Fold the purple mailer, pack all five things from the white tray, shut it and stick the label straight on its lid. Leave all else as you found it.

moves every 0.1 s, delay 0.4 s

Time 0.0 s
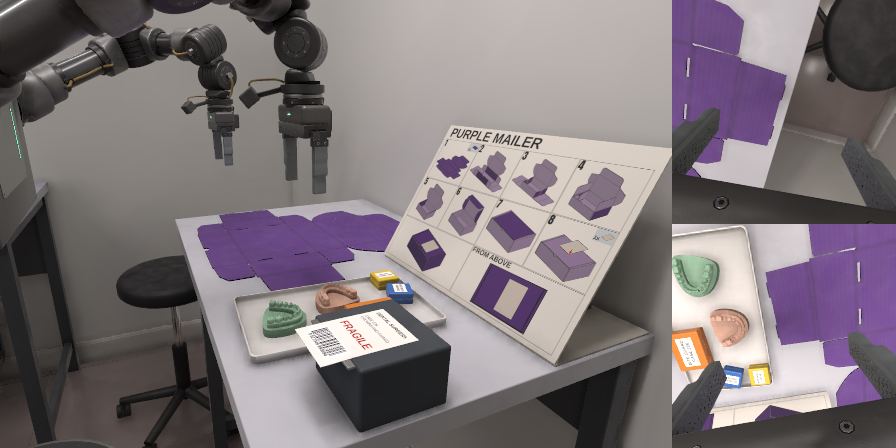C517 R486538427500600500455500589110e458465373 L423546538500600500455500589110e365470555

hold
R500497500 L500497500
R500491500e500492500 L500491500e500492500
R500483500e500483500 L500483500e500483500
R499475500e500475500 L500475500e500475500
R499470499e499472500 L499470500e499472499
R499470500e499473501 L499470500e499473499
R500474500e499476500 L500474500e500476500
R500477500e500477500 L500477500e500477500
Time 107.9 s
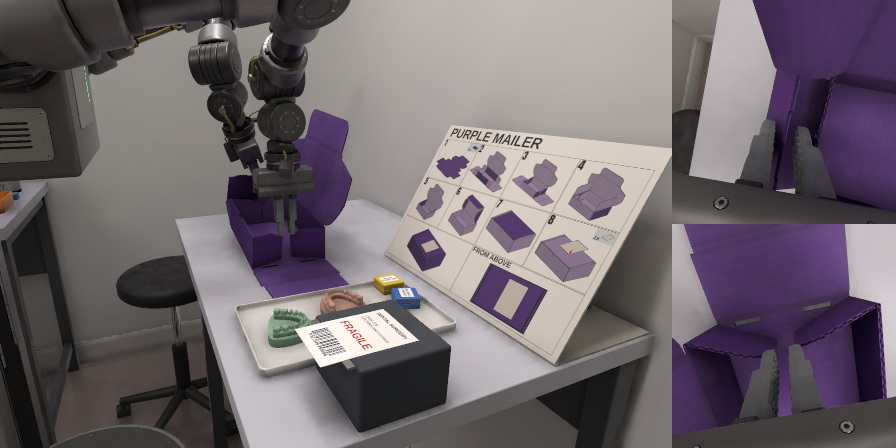C517 R474568453501600500409501459011e490465405 L453553505519589542537533413015e434449517

R501506497 L500499502499500499494
L497495510494501497500
L493491519489501495500
L490489526485502494500
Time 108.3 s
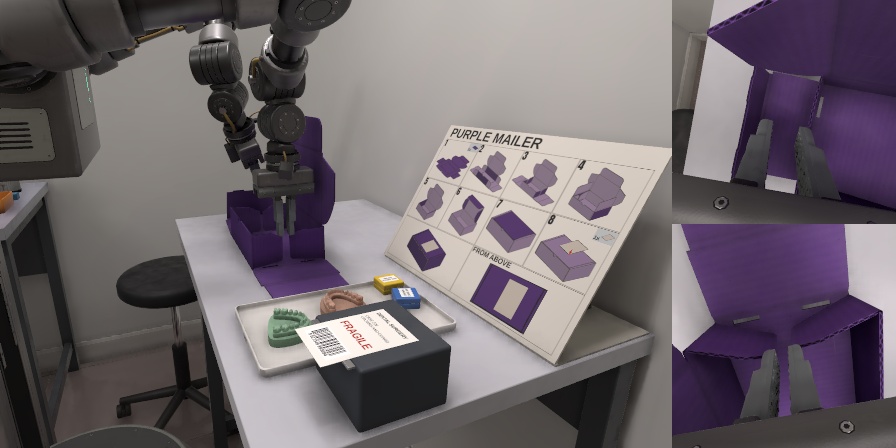C517 R474569454500600500409501459010e490465405 L454554504520589540537531413021e434449517

L489491528484502494500
L490492529484502494500
L491494528485502494500
L491495529484502494500
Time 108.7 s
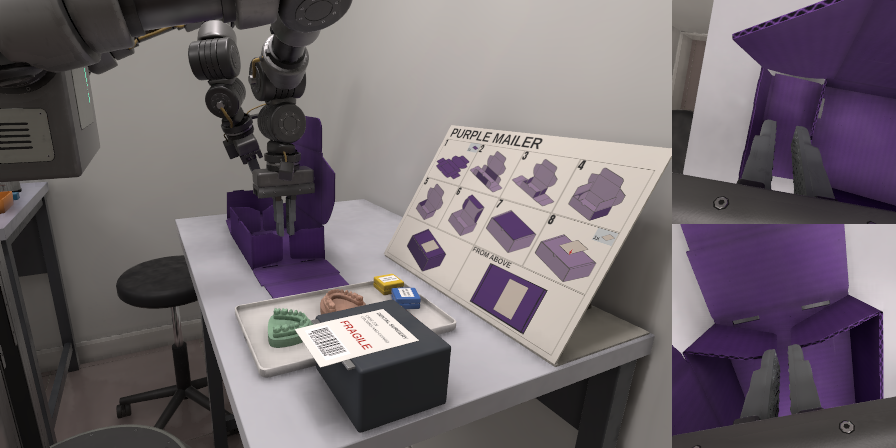C517 R474569454500600501409500459010e490465405 L453552507523591534538524410015e431447526

L490499530484502493484
L489511536484504492500e422540568
L489525538485506491500e415554563
L495541528485507490500e425566549
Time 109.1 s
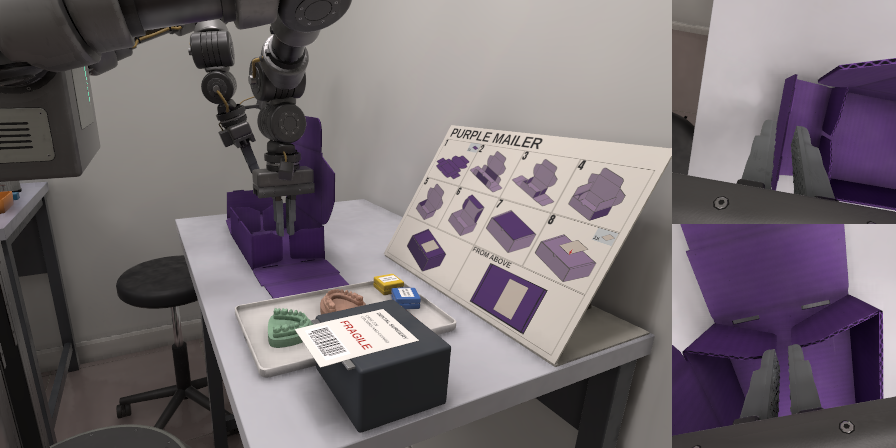C517 R474569454500600500409500459010e490465405 L449548518531594514536502407015e414447555

L503552511485507489500e448569530
Re501503500 L511555492485507489500e471565515
L516551480485508489500e486558507
L517540474485508489500e494548502
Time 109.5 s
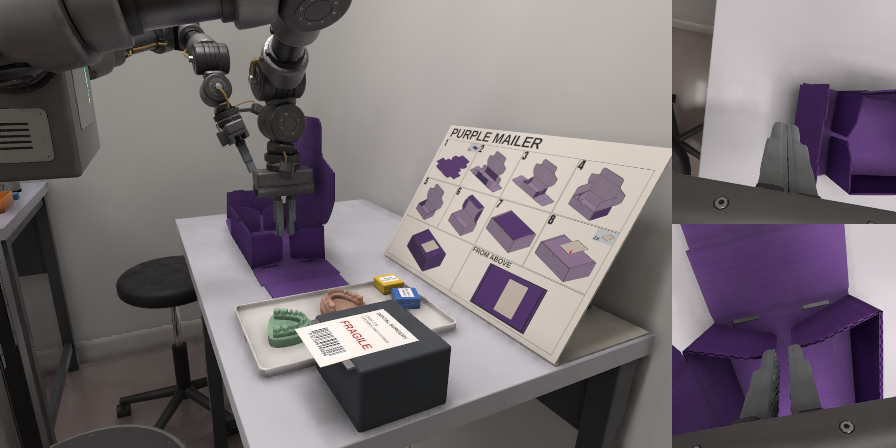C517 R474569454500600500409500459010e490465405 L444552530540591493531479407000e386461581

L514531475485508489500e497542498
L509517483490505492500
L505508491
hold
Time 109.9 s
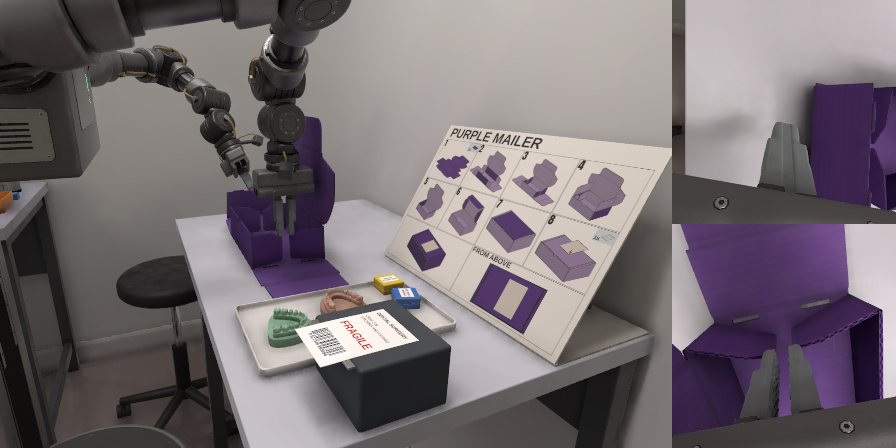C517 R474569454500600500409500459010e490465405 L447571531551581472518458411000e372485589

L501501497499500500500
hold
hold
R502505494 L497487505500500500530
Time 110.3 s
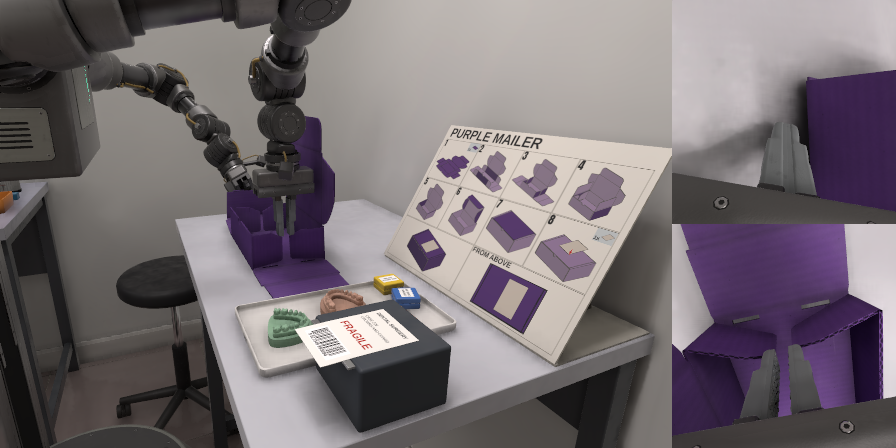C517 R474569454500600500409500459010e490465405 L450579524556571458507445417000e371496589

R503504492 L492475511500500500540
R504504489 L490467511500500502540
R504505488 L490469505499500504540
R505506489 L494470498499499506540
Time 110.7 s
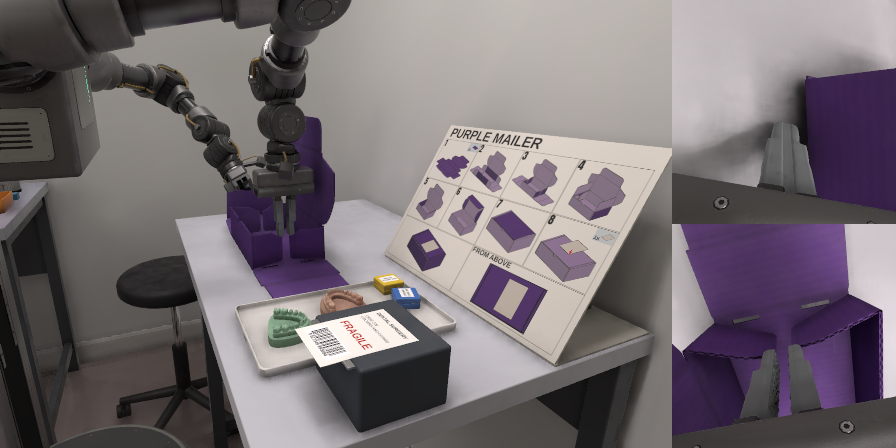C517 R474569454500600500409500459010e490465405 L450579524556571457507444417000e371496589

R505507490 L496472493500499506540
R504509491 L500474485500499506540e512477497
R503509491 L503479479500499506540
L504489475500499506500
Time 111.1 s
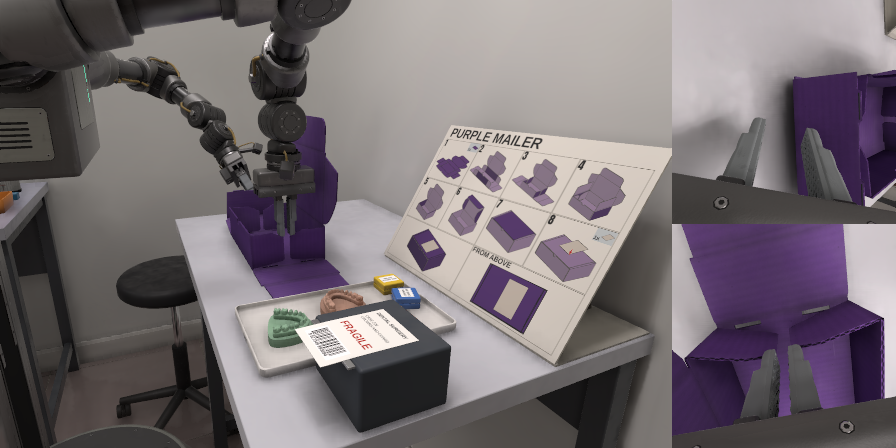C517 R475568452500600500409501459010e491465403 L447569527555572457508444417041e365489591

R502510494500500501503 L505499474500500506500
R502510496500500501503 L504508473501500505500
R501511497500500501503 L504512474501499505500
R501511498499501500497 L504517478501499505500
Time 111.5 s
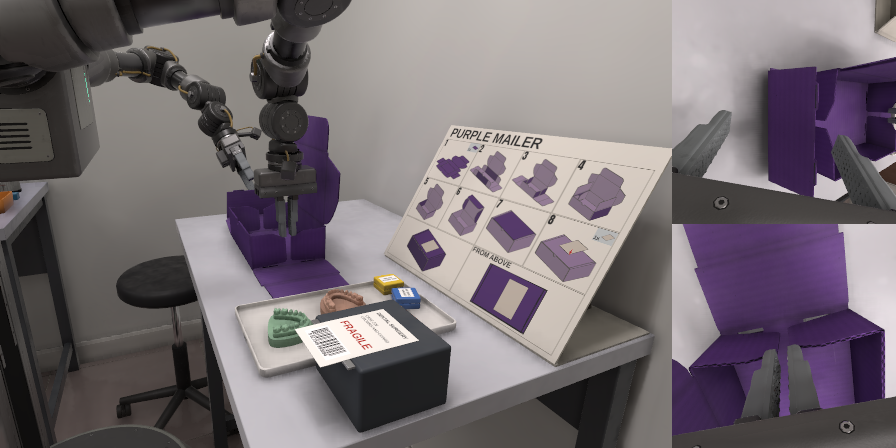C517 R476568450501600500409501459009e491464401 L445559523550575457513445418098e368482590

L504520482501499505500
L503522486502499504500
R500508499500500501500 L503522488502499504500e526507489
L504520490501499505500
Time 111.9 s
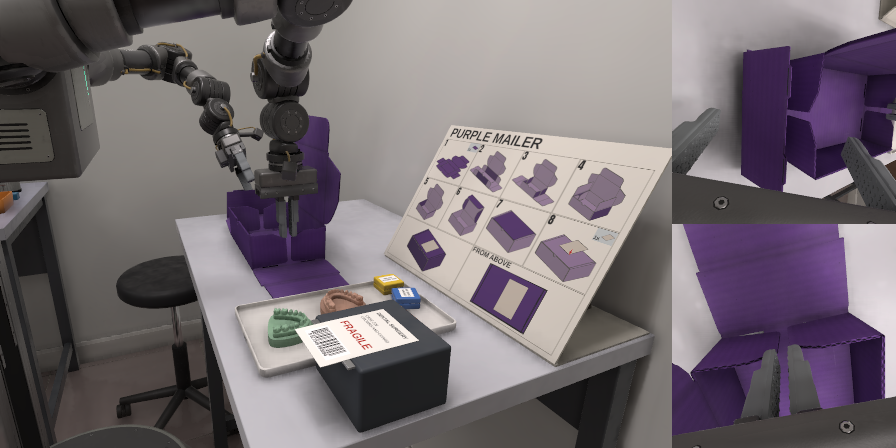C517 R476568449500600501409501459009e492464400 L446560513545579458518446417109e380480587

L504518491501500505500
L503512495
hold
hold
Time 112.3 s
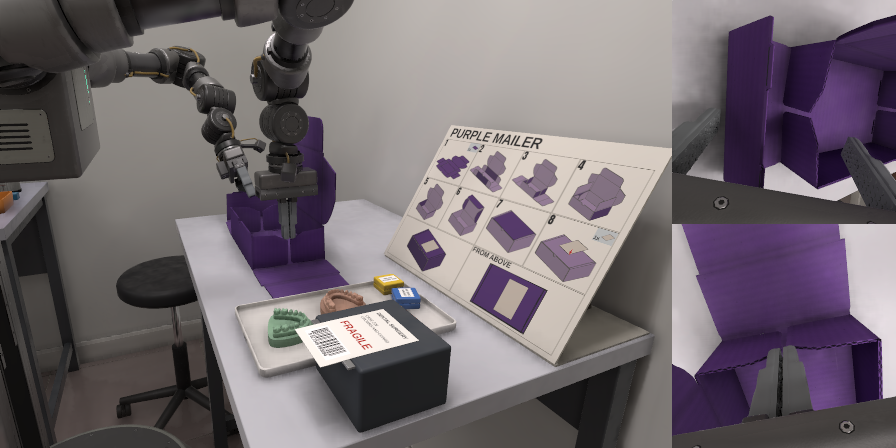C517 R476569449501600500409501459001e491465401 L447568507541582461522449417109e390484583

hold
L499503497502499503500
L497506496504498507500
L495508494505498510500
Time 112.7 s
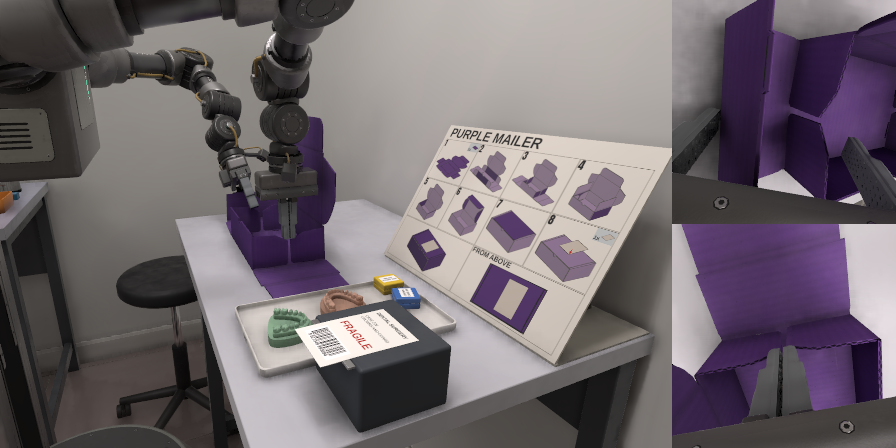C517 R476569449501600500409501459001e492465400 L448572505538584462524451416110e395485580

L495507495505498510500
L497505494505499507500
L500502493505499504500
L502497493505500503500
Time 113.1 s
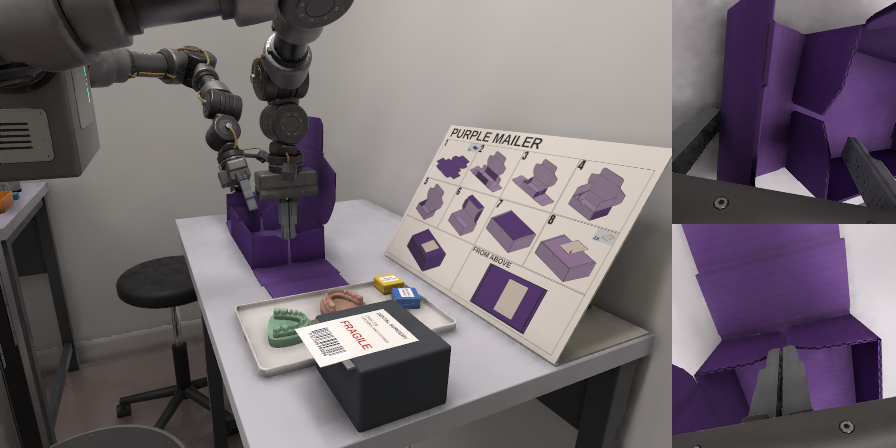C517 R476569449501600500409501459001e492465400 L447574504534588465528455415109e398484578

L503491493505500502500
L505488492507499501500
L508487491509499500500
L511489490511498499500
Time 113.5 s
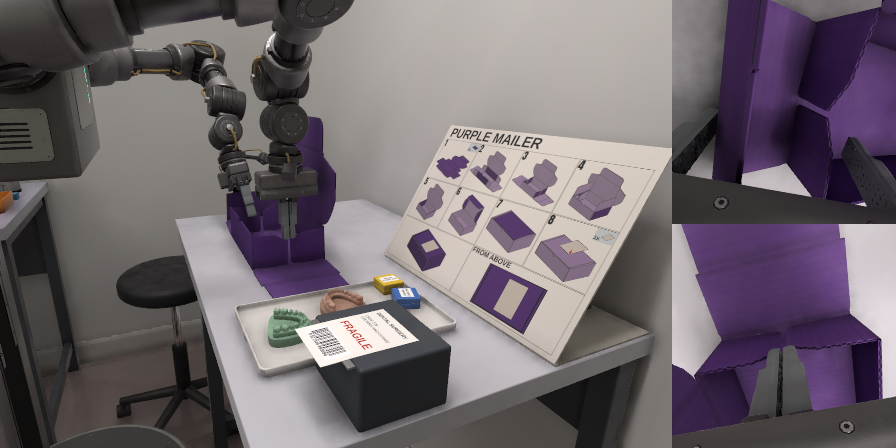C517 R476569449501600500409501459001e492465400 L446575502527592472533464413110e407481572

L515489490512498497500
L517490488511499496500e529479459
R500507499 L520491486508500494500e523484464
L521491484502501491500e512493481
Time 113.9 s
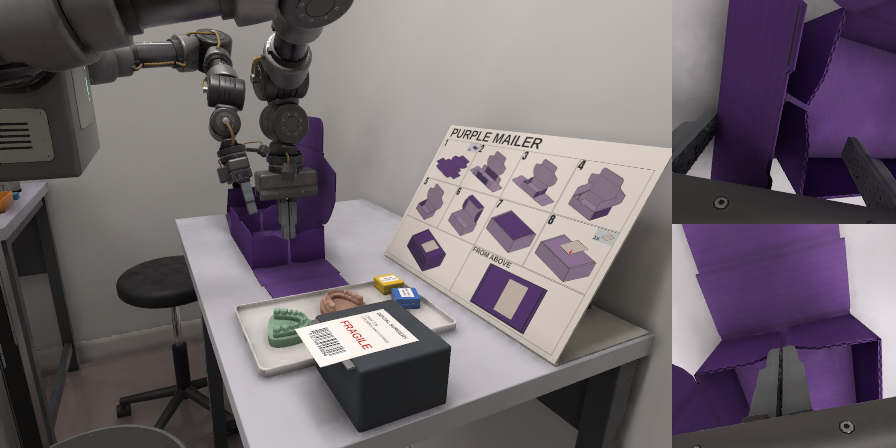C517 R476569449501600500409501459001e492465400 L447571499526595482535474410110e415474565

R500508498 L524491481496503486500e501505501
L523491483491506485500e489515520
L523494485488508483500e479525535
R500508497 L523497490486509482500
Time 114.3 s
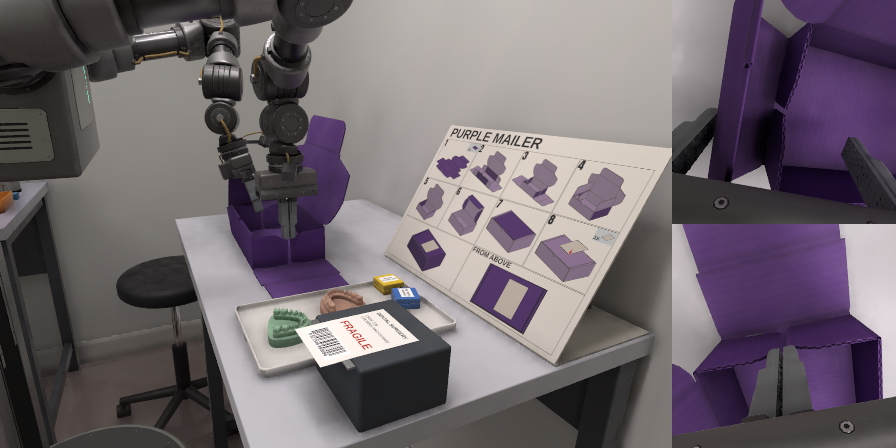C517 R476568449501600500409501459002e492465400 L451567497530595496536484408110e425466550

L521500494485510481500
L518502498484511482500
L515503501484511482500
R499508499 L512503504483511483500
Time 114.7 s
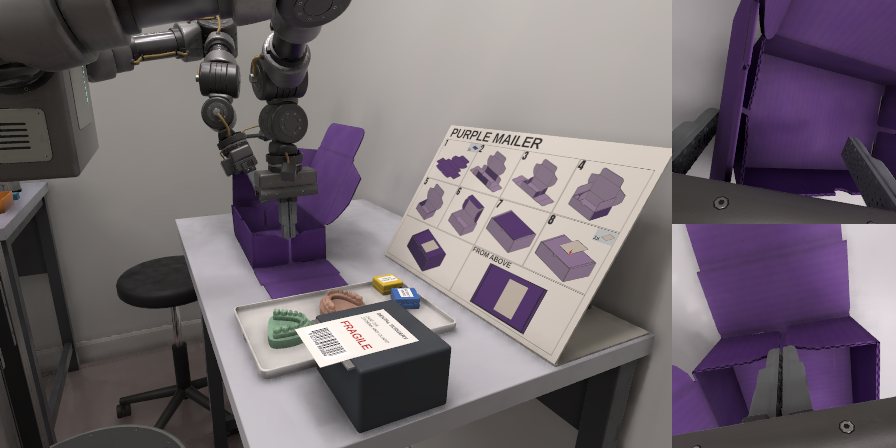C517 R476568449502600501409502459002e492465400 L457562492543589485529471409110e423467553

R499508500 L509505504483510485500
R503502500500500500500 L505501497499500500500
hold
hold
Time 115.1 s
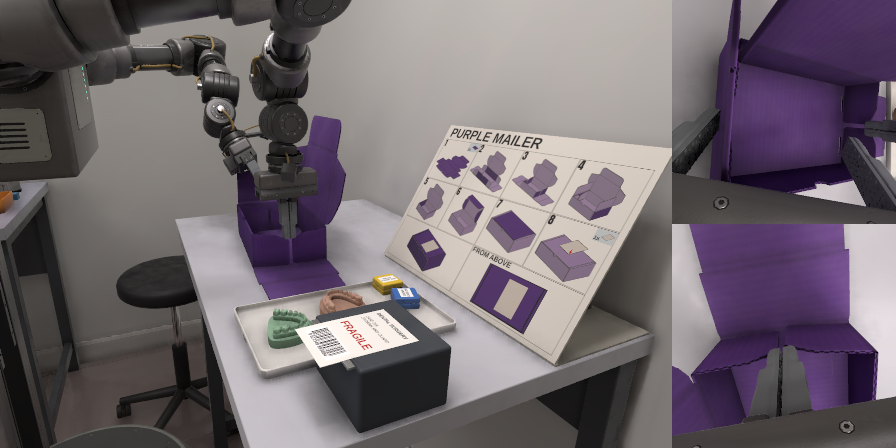C517 R476568448502600501409502459001e492465400 L460559493554578468514454412109e410478569

hold
R501503501
hold
hold
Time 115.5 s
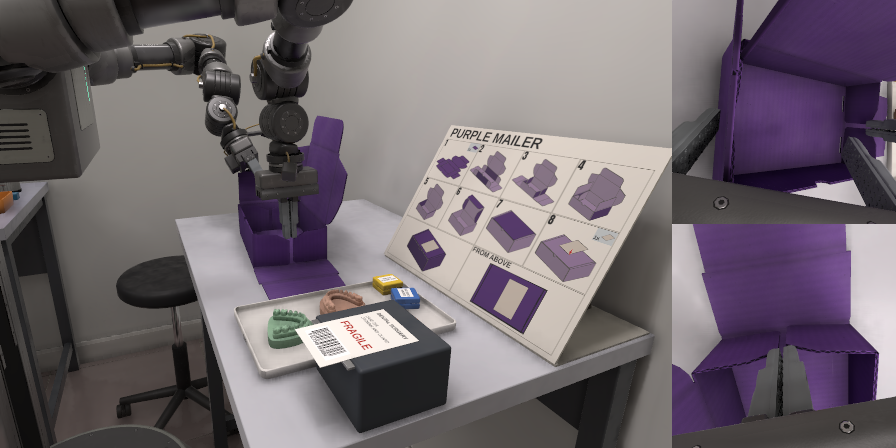C517 R477568448502600500409502459002e491464400 L460558493552580470516456412109e409476570

R502504500 L500501499
R502505500 L498498501
R501506500 L496495504
R501507500 L496493507
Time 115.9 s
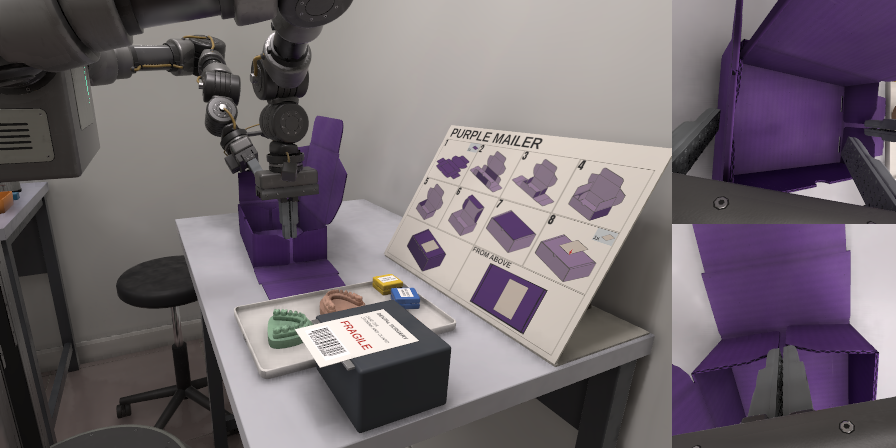C517 R477568449502600500409502459002e491465400 L460558493553579469515455412109e409477570

L493492514
L492493521
L491495530
L492496534
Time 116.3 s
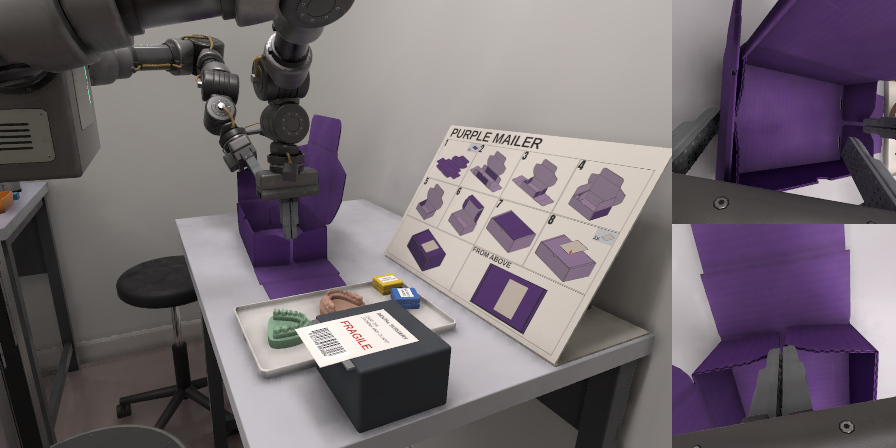C517 R477569449502600500409502459001e491465400 L459557494553579468515454412110e407477572

L493490536e461494520
L495484533499499500460e463487516
L497483522497493503460e478485508
L499487512494487507460e492484501
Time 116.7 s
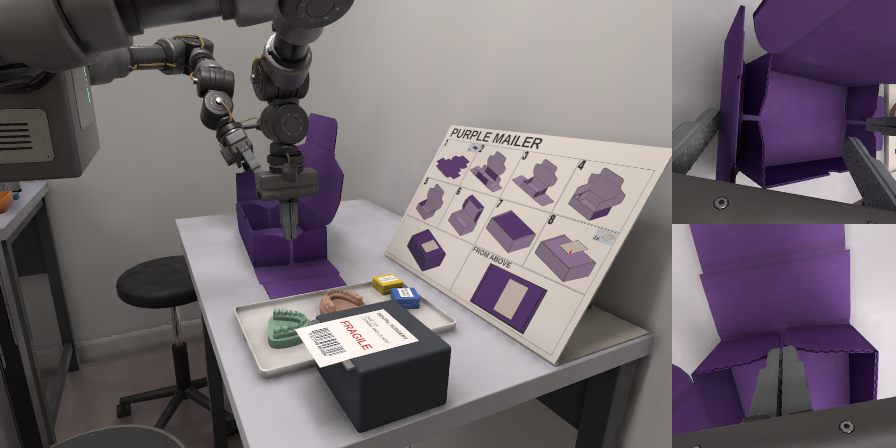C517 R477569449502600500409502459001e491465401 L456554503554578468514454412109e398476578

L502488504492483509460
L503489503492483510473
L503488503492482510500
L502489504491482510500
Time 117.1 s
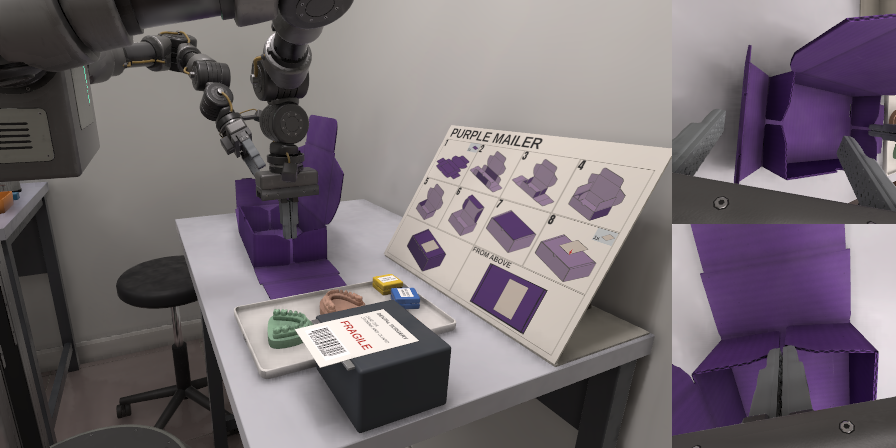C517 R477569449502600500409502459001e491465401 L453549513554578469520452415094e384473584

L502489504491482510500
L503489504492483510500
L504488504492482510500
L504489504492482510500
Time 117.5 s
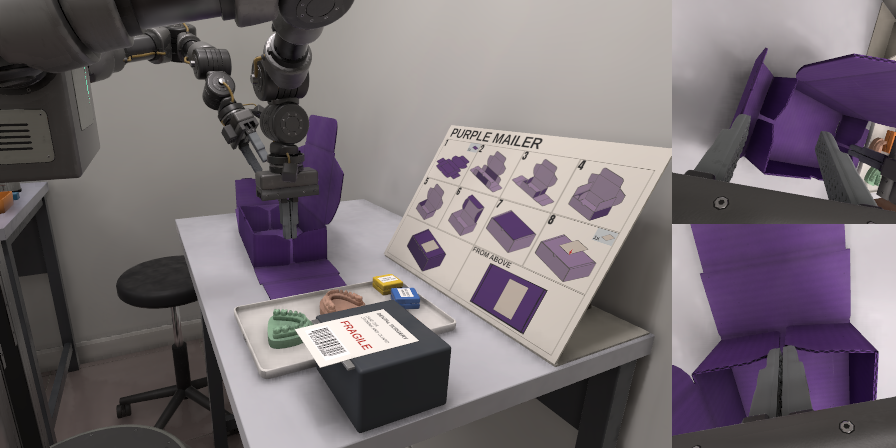C517 R477569449502600500409502459001e491465401 L454544515551582472545447428059e386466583

L504488503491482509500
L504489503492483509500
L505489504492482509500e502486495
L506490504492482510500e503486494
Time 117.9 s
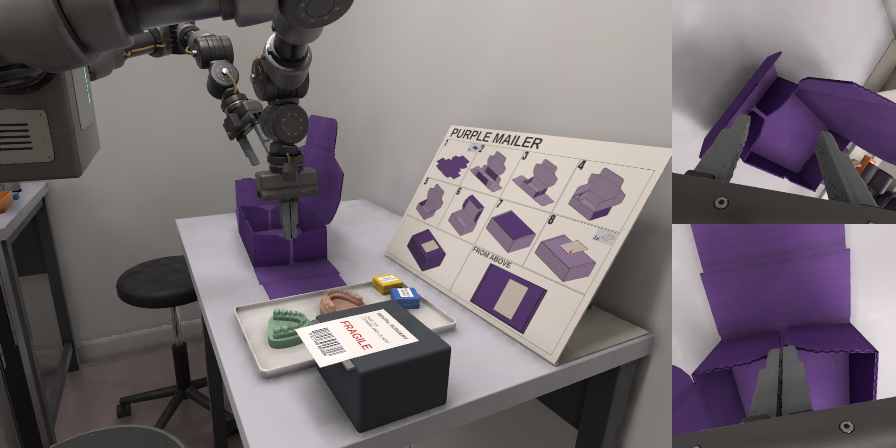C517 R477569449502600500409502459001e491465401 L454539516546585474567447447059e387461581

L507489503491482510500
L507490503491482510500
L509491503491482509500
L510493502492482509500
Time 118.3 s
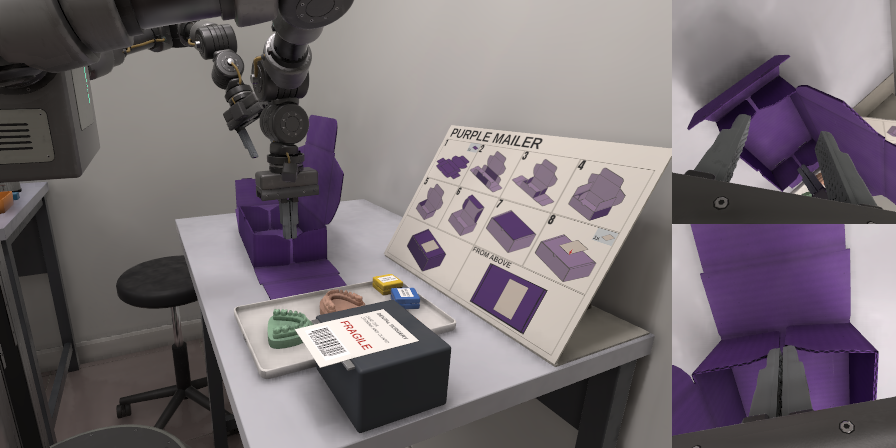C517 R477569449502600500409502459001e491465401 L456535518542587475582452470059e388456579

L511494501492483509500
L511495500492483510500
L512497500491482510500
L512498499491482510500
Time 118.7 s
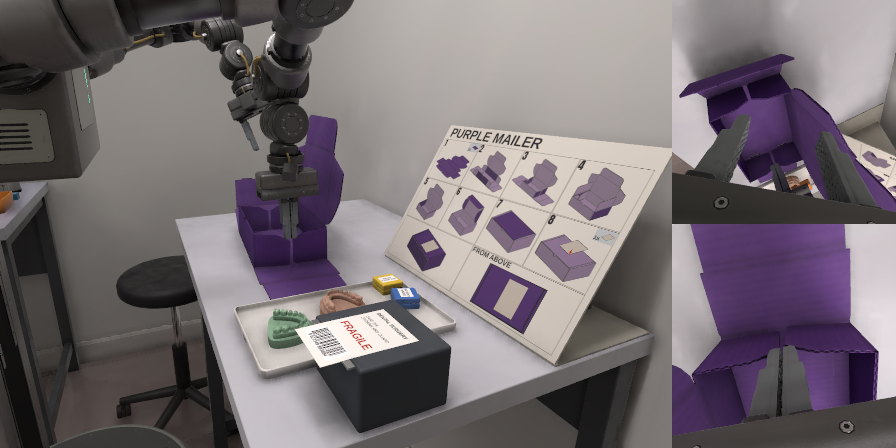C517 R477569449502600500409502459001e491465401 L458531519537589474592461497059e389453577

L512498499491482509500e509499495
L511498498492482509500
L511499498492482509500
L511500498491482510500
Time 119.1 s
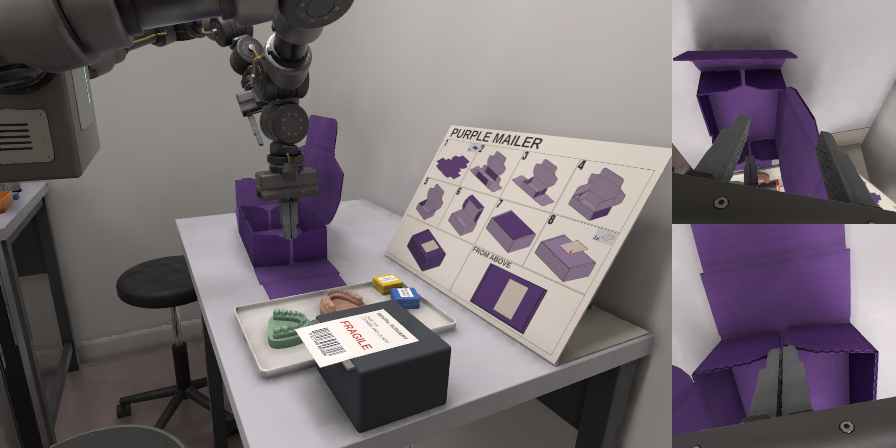C517 R477569449502600500409502459001e491465401 L462529519532591472594474522059e392452575

L510501498491483510500
L509501498492484509500
L507501499495489506500
hold
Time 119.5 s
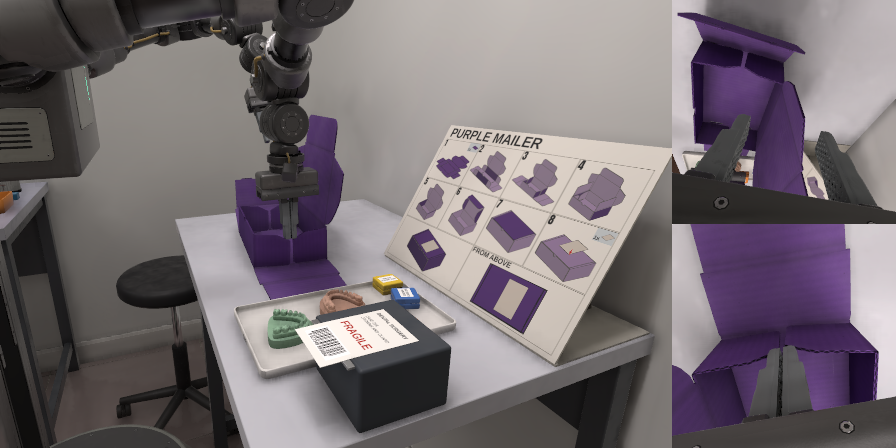C517 R477569449502600500409502459001e491465401 L466528518528591469588489546059e395452573

hold
hold
L510511498498503505480
L519522496497506510460
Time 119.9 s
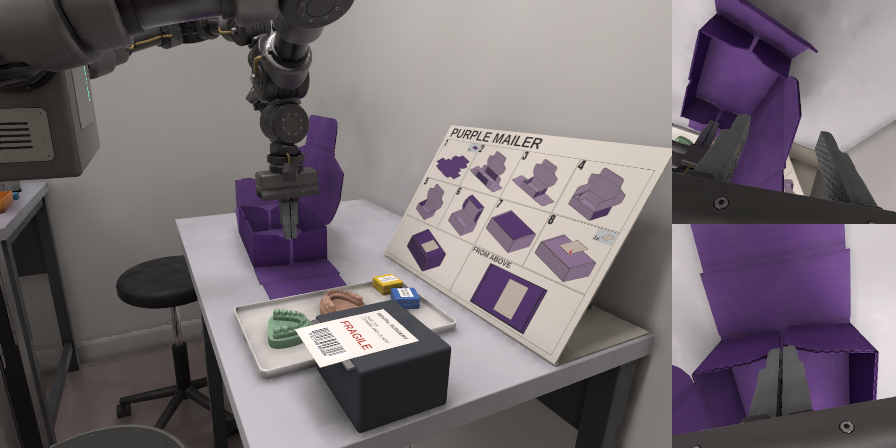C517 R477569449502600500409502459001e491465401 L468529518524591466578503562059e398454572

L519530492497506510460
L512527491499503505471
L504518493
hold
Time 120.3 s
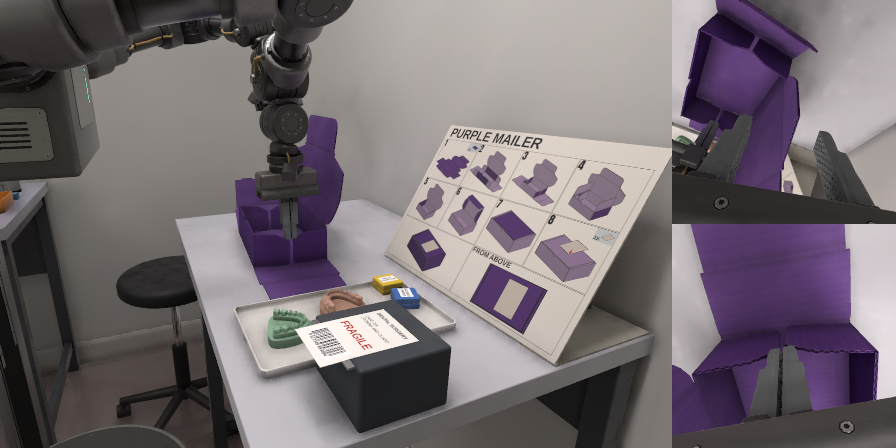C517 R477568449503600500409502459001e492465401 L470530517520591464579506561049e400455572

hold
L501500500500500500486
hold
hold
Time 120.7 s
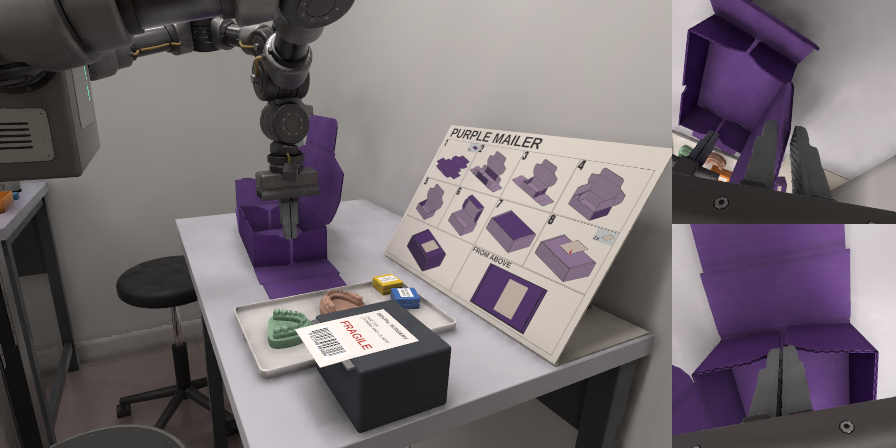C517 R477569449502600500409502459001e491465401 L474539514513592462581513557013e409460566

hold
hold
hold
L502501501500501500500
L503501502499507500500e503497496
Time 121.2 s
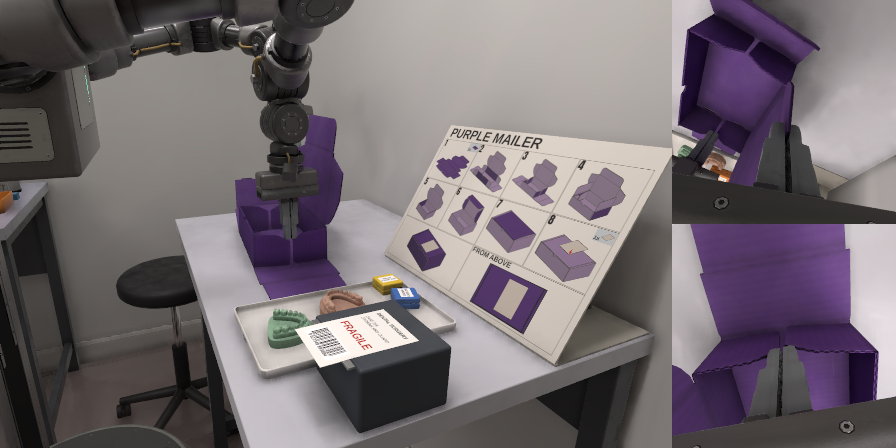C517 R477569449502600500409502459001e491465401 L474539514513592462581512557001e409460566

L505501503498514499500
L507501503498519499500
L508501503498520499500
L508501503498520499500
L507501502498520498500
L507502502498520498500
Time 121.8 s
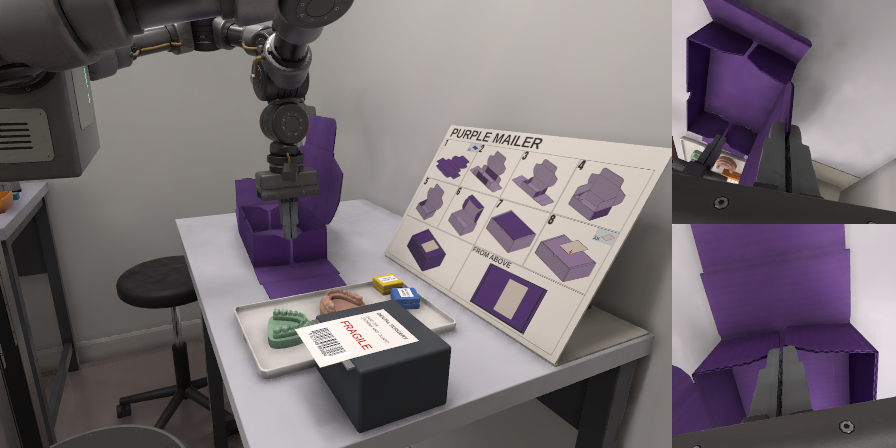C517 R477569449502600500409502459001e491465401 L475539515509591459587513547001e410460565

L508502501498520498500
L508502501498520499500
L508502500498520499500
L508502499499520498500
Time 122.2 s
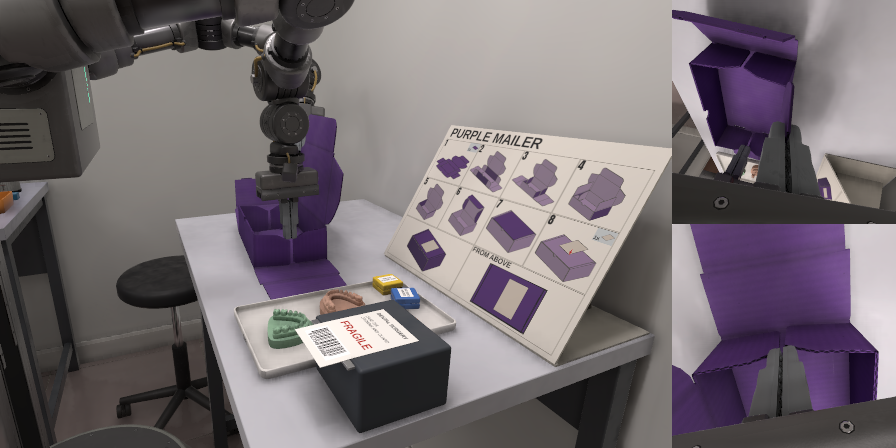C517 R477569449502600500409502459001e491465401 L477539516498589455597513522001e416459559

L509502499499520498500
L509502499499520498500
L508502499499518499500
L506502499500512499500
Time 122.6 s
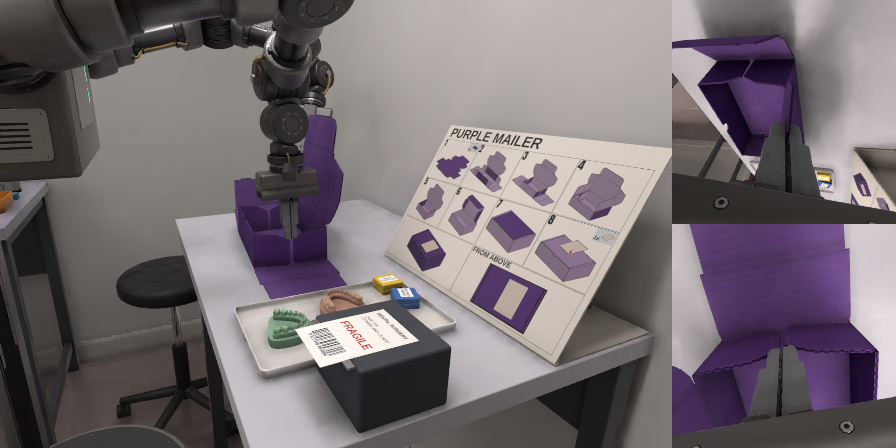C517 R477569449502600500409502459001e491465401 L480540516487588454599512495001e423458550

L503502500501504499514
L499502501502493499500
L496501502503485500524
L495497504503480501500
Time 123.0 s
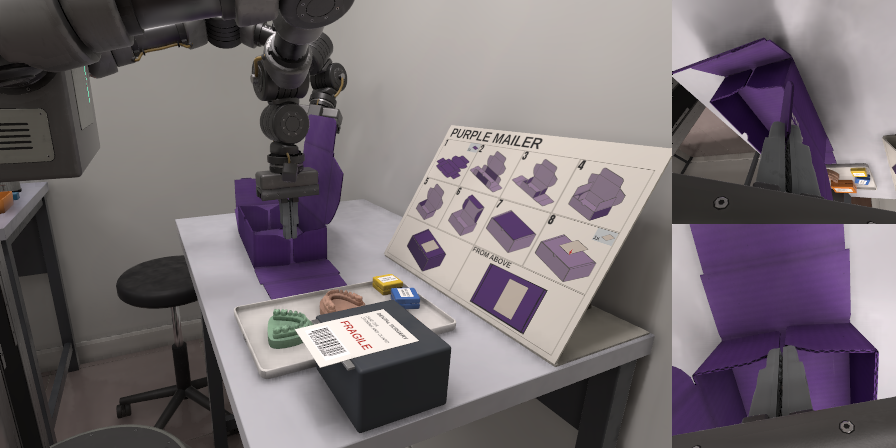C517 R477569449502600500409502460001e491465401 L482540516477587456595510470001e430458538

L495491506502479501500
L496479511502478501500
L497470515502480501500e475481524
L498475512502487501500
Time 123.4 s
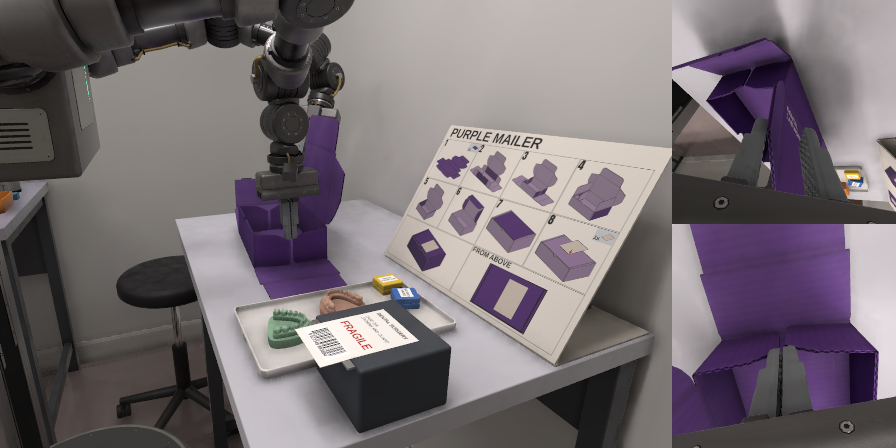C517 R477569449502600500409502459001e491465401 L481540516481588456597510479030e429458540

hold
L501499500500499501500
hold
hold
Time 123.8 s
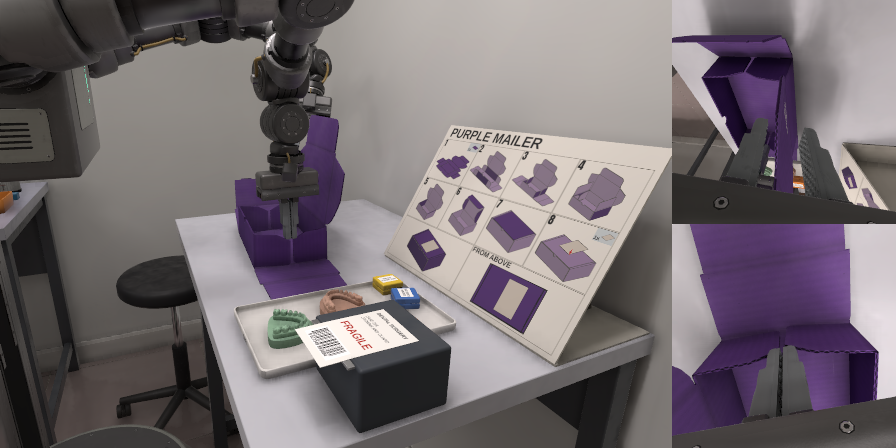C517 R477569449502600500409502459001e491465401 L480532520493589455599511506030e420454551

hold
L501501500
hold
L501501500
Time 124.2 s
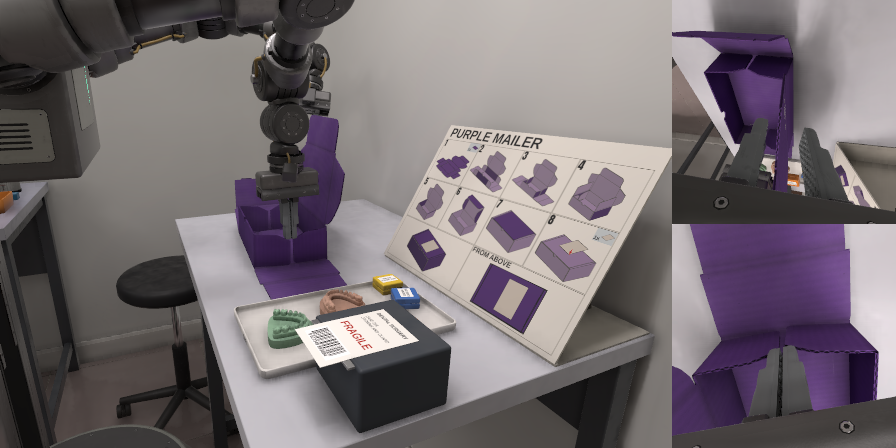C517 R477569449502600500409502459001e491465401 L479530521493589455599512509030e418452552

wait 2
L496499507500500500494
L492497513
L488497518501503498500
R501506500500500501508 L486500518502506495500
L485503517503511491500
L484507515504514489500
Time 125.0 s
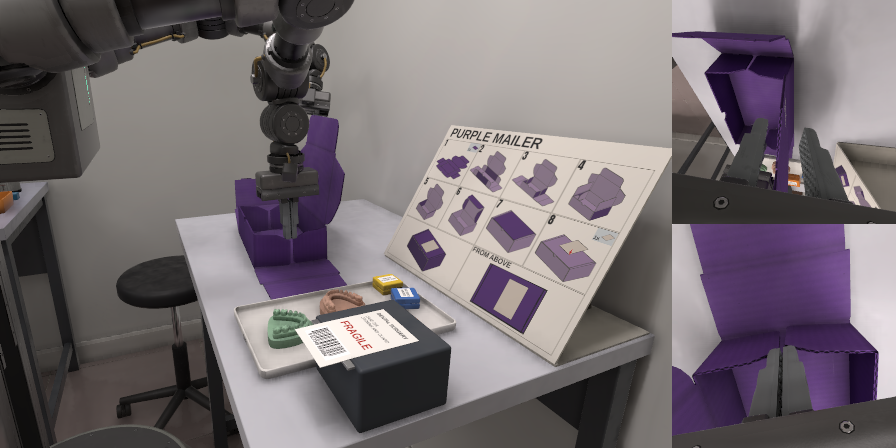C517 R477569449502600500409502459001e491465401 L479530521493589455599512509030e418452553

L483510513505516487500
L482512512505516487500
L483514510505516487500e477504521
L483516509505517488500e478508521
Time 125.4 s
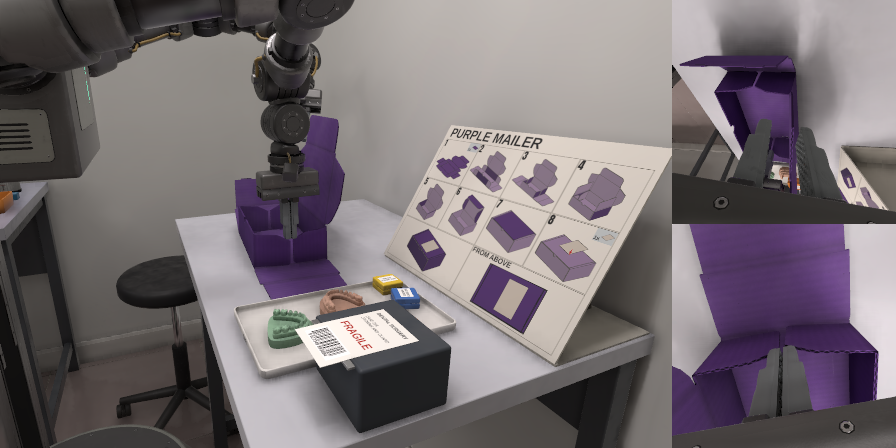C517 R477569449501600500409501459001e491465400 L473530528496590457600506502024e412450559

L485517508505517488500
L484518508505517487500
L485518506505516487500e478513519
L486519505505516487500e478517520
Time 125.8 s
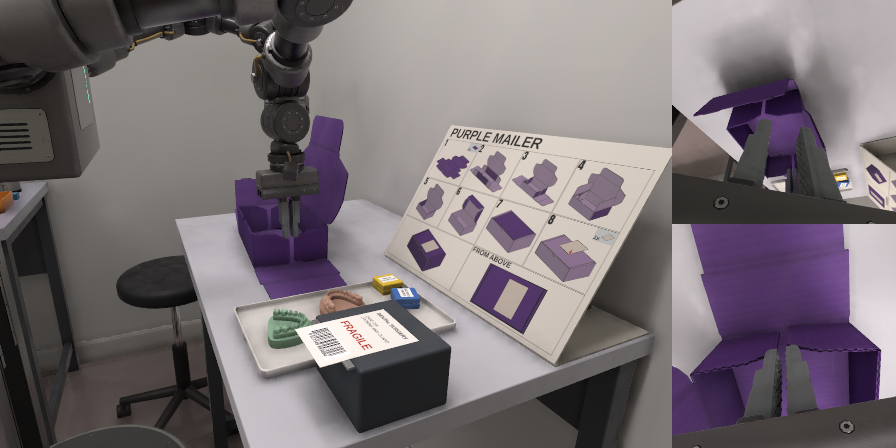C517 R477568449502600500409502459006e491465400 L466534532503593463597489481024e403449567

L488521503505516487500e481517517
L489522501505516487500
L492523498504516488500
L494522497504516488500
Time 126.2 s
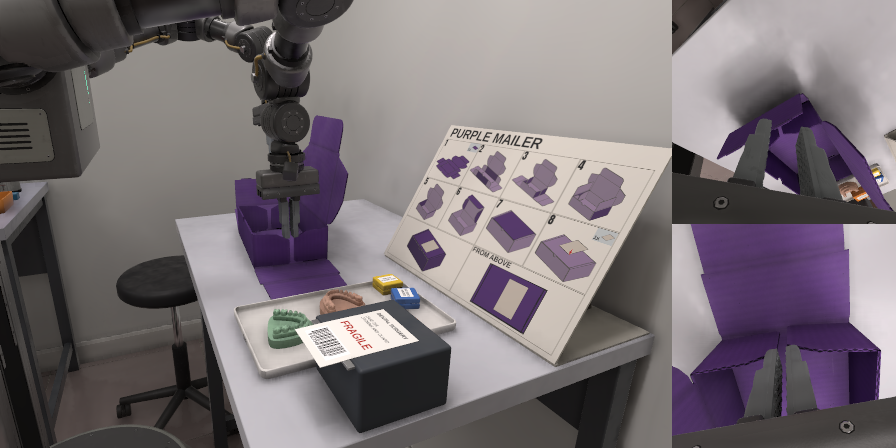C517 R477568449502600500409502459006e491465400 L460540535511594468588475459024e395453574

L497522495505516487500e491522510
L499521493505516487500e490524511
L500521492505516487500
L501520491505516487500
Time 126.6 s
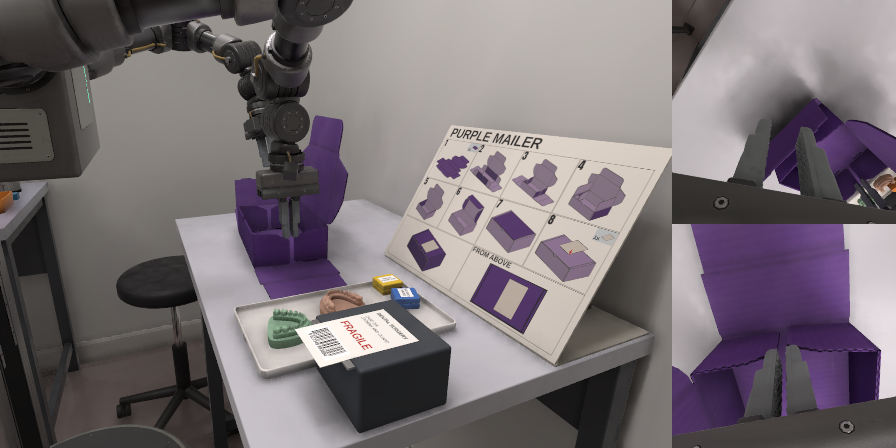C517 R477568449502600500409502459006e491464400 L455548536521593470571465440024e388459580

L502519491505516487500
L502517490504516487500
L503515491504515488500
L503515490504513490500
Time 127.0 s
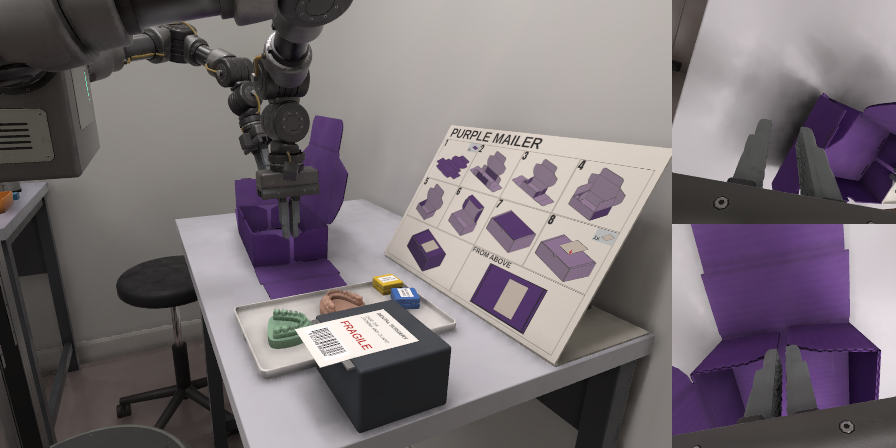C517 R477568449502600500409502459006e491465400 L454556533530591471550459424024e385467583

L504514490502508494500
L504513490
L504511492
L504509493
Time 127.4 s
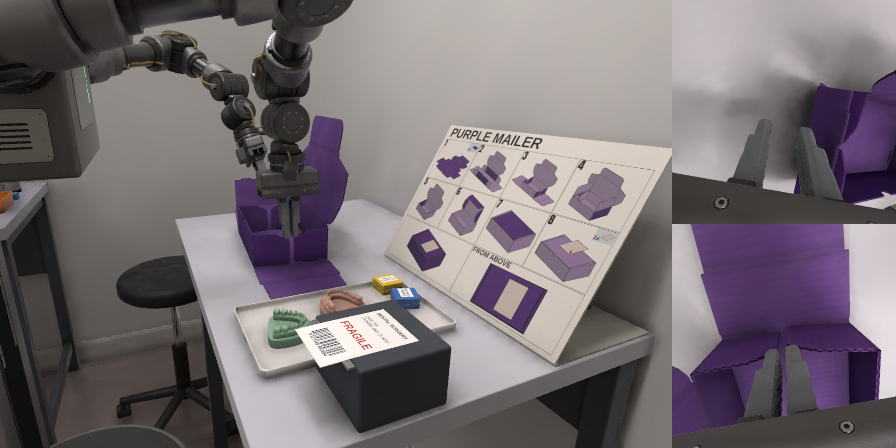C517 R477568449502600500409502459006e491464400 L454563530539587469525457413024e384474585

L503507495
hold
L501501500
hold
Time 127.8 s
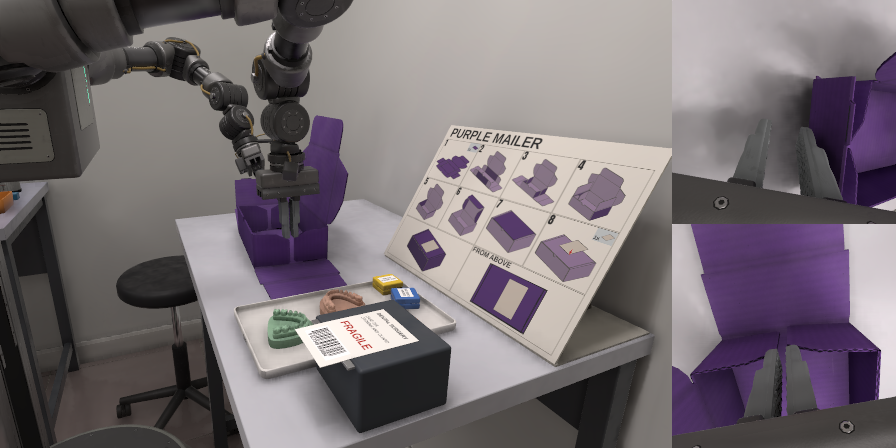C517 R477568449502600500409502459006e491464400 L455568526541585467517458411024e386478584

hold
L503498496501499501504
L504495492502499501523
L508493488500500499500e510493495
L510493486496502496514
